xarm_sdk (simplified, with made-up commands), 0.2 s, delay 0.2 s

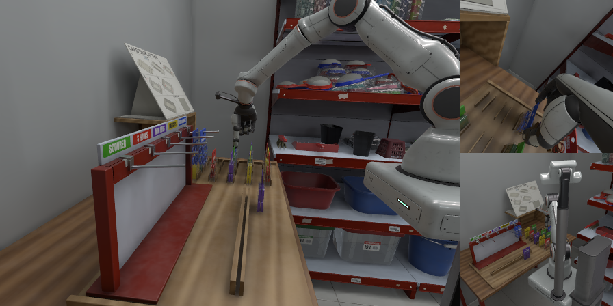R 598 -504 128, 6 1 -100, 2 -100 -1, 48, tips 21 19 177, 21 114 178, 9 62 105, -14 57 93, -30 55 84. Base. Camera 518 644 356, 9 -97 -24, -99 -10 4
arm.set_servo_cartesian([597.7, -503.9, 128.4, -179.6, -3.5, 1.2])
arm.set_gripper_position(298)
arm.move_thumb(21.4, 18.7, 176.9)
arm.move_index(21.2, 114.1, 178.1)
arm.move_middle(9.1, 61.6, 105.0)
arm.move_ring(-13.9, 56.9, 93.3)
arm.move_little(-30.5, 55.5, 84.3)
base.move(0.0, 0.0, 0.0)

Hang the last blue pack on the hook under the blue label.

arm.set_servo_cartesian([597.9, -504.1, 128.3, -179.7, -3.5, 1.2])
arm.set_gripper_position(252)
arm.move_thumb(21.4, 23.7, 176.9)
arm.move_index(21.2, 109.1, 178.1)
arm.move_middle(9.2, 61.6, 104.8)
arm.move_ring(-13.9, 57.1, 92.8)
arm.move_little(-30.5, 55.9, 83.9)
base.move(-0.1, -0.1, 0.0)
